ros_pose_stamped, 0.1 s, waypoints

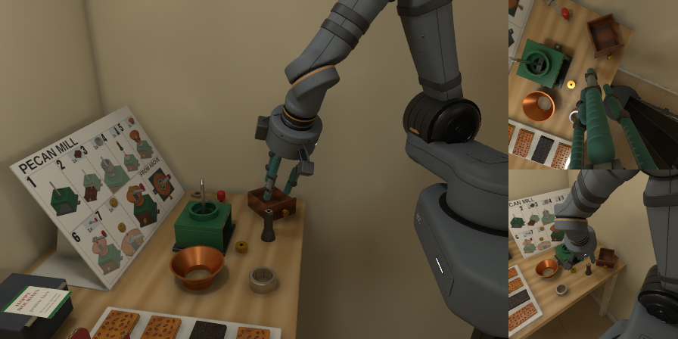R 432 -161 153, 23 -35 -91, -43 -87 23, 44. Camera 361 590 544, 14 -90 -42, -99 -16 0
pose: {position: {x: 0.4315, y: -0.1614, z: 0.1529}, orientation: {x: 0.956, y: -0.200, z: 0.150, w: 0.153}}
gripper: {position: 0.0438}

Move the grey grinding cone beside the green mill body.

pose: {position: {x: 0.4376, y: -0.1614, z: 0.1399}, orientation: {x: 0.953, y: -0.211, z: 0.162, w: 0.145}}
